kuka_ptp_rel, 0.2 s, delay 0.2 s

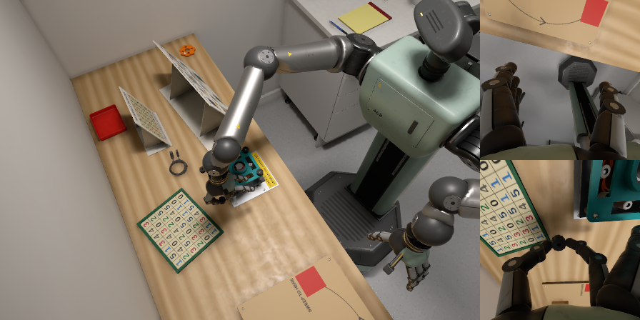R joints 109 20 -121 65 -73 26 -35, 662 -199 126, 1 2 -100, -99 16 -1, 20, tips 0 -22 143, 23 103 128, 0 16 148, -23 103 128. L joints 151 47 -132 120 -78 36 -118, 440 282 277, 0 0 -100, 0 -100 0, 126, tips 0 76 145, 23 -74 147, 0 -74 147, -23 -74 147. Torso joints 697. Base. Camera 888 263 1222, -29 -43 -86, -80 61 -4

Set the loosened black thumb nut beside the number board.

R: PTP_REL {A1 -2.56, A2 -0.06, A3 0.91, A4 -1.34, A5 1.10, A6 -1.37, A7 19.88}
R: GRIP(5.1)
L: PTP_REL {A1 0.11, A2 -0.01, A3 0.02, A4 -0.05, A5 -0.09, A6 0.12, A7 -0.08}
SET_torso({t1 -0.9})
